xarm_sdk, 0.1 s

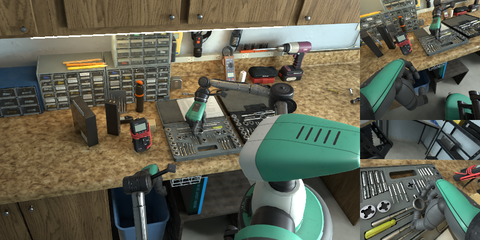R 364 -437 19, -21 6 -98, 26 96 0, 25, tips 16 19 106, 17 74 108, 6 45 64, -10 42 56, -22 41 51. L 398 -2 142, -40 -23 -89, -51 86 0, 12, tips 18 -28 106, 17 -66 108, 6 -44 74, -10 -40 66, -21 -39 59. Base. Camera 210 688 1070, 16 -73 -66, -96 -28 8
right.set_servo_cartesian([364.1, -437.3, 18.9, 179.8, -12.3, 164.7])
right.set_gripper_position(226)
right.move_thumb(16.4, 18.7, 106.3)
right.move_index(16.5, 73.7, 107.9)
right.move_middle(6.4, 44.8, 63.8)
right.move_ring(-9.8, 42.5, 56.1)
right.move_little(-21.9, 41.3, 51.2)
left.set_servo_cartesian([397.6, -2.5, 142.0, 179.7, -27.2, -149.5])
left.set_gripper_position(105)
left.move_thumb(17.9, -27.7, 106.4)
left.move_index(17.4, -65.7, 107.8)
left.move_middle(6.5, -43.5, 73.9)
left.move_ring(-9.9, -39.9, 65.9)
left.move_little(-21.1, -39.3, 59.3)
base.move(0.0, 0.0, 0.0)

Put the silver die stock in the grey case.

right.set_servo_cartesian([364.3, -437.4, 22.5, 179.8, -12.3, 164.7])
right.set_gripper_position(239)
right.move_thumb(15.7, 17.5, 106.6)
right.move_index(16.3, 74.3, 107.9)
right.move_middle(6.4, 44.8, 63.9)
right.move_ring(-9.9, 42.3, 56.3)
right.move_little(-21.4, 40.9, 51.5)
left.set_servo_cartesian([397.5, -2.6, 142.1, 179.7, -27.2, -149.5])
left.set_gripper_position(108)
left.move_index(17.3, -65.5, 107.8)
left.move_middle(6.5, -43.7, 73.4)
left.move_ring(-9.9, -39.7, 65.3)
left.move_little(-21.0, -39.0, 59.4)
